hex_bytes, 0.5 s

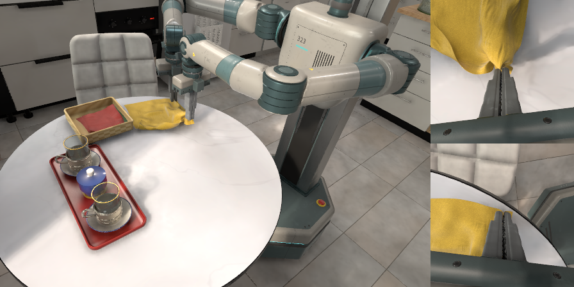R -102 661 1048, 0 100 0, 93 0 36, 2. L -26 622 877, 0 100 -1, 73 0 69, 1. Camera 1409, 7 64 76, 99 -11 0

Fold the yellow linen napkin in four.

76777F5408008056F3F4C6E87CF59880381B7E5FFF
